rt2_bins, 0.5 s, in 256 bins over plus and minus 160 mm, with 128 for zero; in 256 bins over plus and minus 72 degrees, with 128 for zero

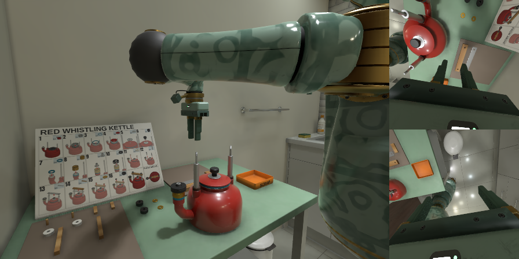R 381 -297 410, 3 1 -100, -1 -100 -1, 110. L 484 233 236, 0 0 -100, 100 2 0, 32. Base. Camera -42 570 345, 83 -54 -13, -54 -84 0

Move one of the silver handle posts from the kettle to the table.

0 128 128 128 128 128 128 0 51 173 143 128 128 129 180 128 128 128
